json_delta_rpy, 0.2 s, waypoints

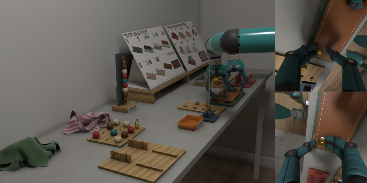R 384 -181 41, -13 -1 -99, 99 10 -13, 25, tips 0 -23 145, 12 20 145, -12 19 145. L 454 -48 42, -13 -3 -99, -97 -19 13, 25, tips 0 22 145, 12 -21 145, -12 -19 146. Base. Camera 273 1489 484, 34 -90 -27, -94 -35 -3

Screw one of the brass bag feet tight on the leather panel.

{"right": {"position": {"x": 1.6, "y": -0.1, "z": 0.9}, "rotation": {"roll": 0.4, "pitch": -3.1, "yaw": 0.0}, "grip": 0.27, "thumb": {"thumb_x": 0.0, "thumb_y": -0.5, "thumb_z": -0.2}, "index": {"index_x": 0.0, "index_y": 7.8, "index_z": 3.0}, "middle": {"middle_x": 0.0, "middle_y": 9.0, "middle_z": 3.0}}, "left": {"position": {"x": 0.6, "y": 0.2, "z": 0.9}, "rotation": {"roll": 0.9, "pitch": -3.2, "yaw": 0.0}, "grip": 0.25, "thumb": {"thumb_x": 0.0, "thumb_y": 0.5, "thumb_z": 0.0}, "index": {"index_x": 0.0, "index_y": -4.4, "index_z": 1.1}, "middle": {"middle_x": 0.0, "middle_y": -5.9, "middle_z": 1.9}}, "base": {"forward": 0.1, "left": 0.2, "turn_left": 0.0}}
